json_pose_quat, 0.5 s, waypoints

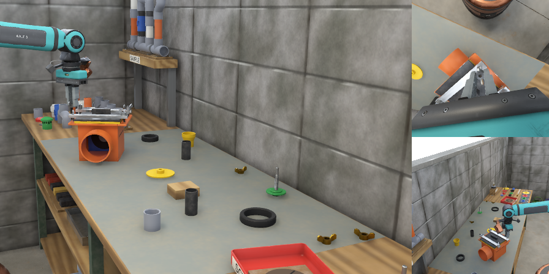R 467 340 215, 0 0 -100, -83 56 0, 17. Camera 780 -1529 547, 9 97 -24, 100 -9 2
{"arm": {"position": [0.467, 0.340, 0.215], "rotation": [0.001, -0.471, 0.882, -0.001], "gripper": 0.017}}

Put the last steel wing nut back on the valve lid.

{"arm": {"position": [0.466, 0.339, 0.199], "gripper": 0.000}}
